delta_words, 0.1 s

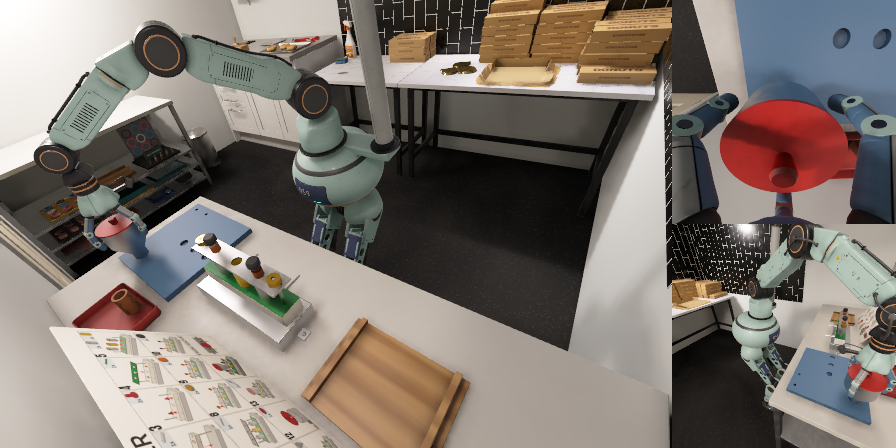R -701 485 649, 0 100 0, 41 0 -91, 110, tips 0 -64 147, 54 31 147, -54 31 147. Base. Camera 1397, -11 65 75, 99 17 0

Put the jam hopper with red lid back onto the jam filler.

R close 8t500504500i496497500m504497500 B500500500
